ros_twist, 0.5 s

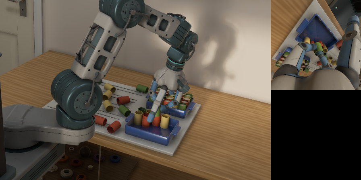R 434 -314 116, 0 17 -99, 1 99 17, 0, tips 0 -9 157, 116 0 145, 0 10 157, -116 0 144. Base. Camera -736 -620 764, 85 29 -44, 37 -93 9

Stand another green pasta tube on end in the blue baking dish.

twist: {linear: {x: 0.004, y: 0.001, z: -0.059}, angular: {x: 0.04, y: 0.00, z: 0.00}}
gripper: {position: 0.000}
thumb: {thumb_x: 0.000, thumb_y: 0.000, thumb_z: 0.000}
index: {index_x: 0.000, index_y: 0.000, index_z: 0.000}
middle: {middle_x: 0.000, middle_y: 0.000, middle_z: 0.000}
ring: {ring_x: 0.000, ring_y: 0.000, ring_z: 0.000}
cmd_vel: {linear: {x: 0.000, y: 0.000}, angular: {z: 0.000}}
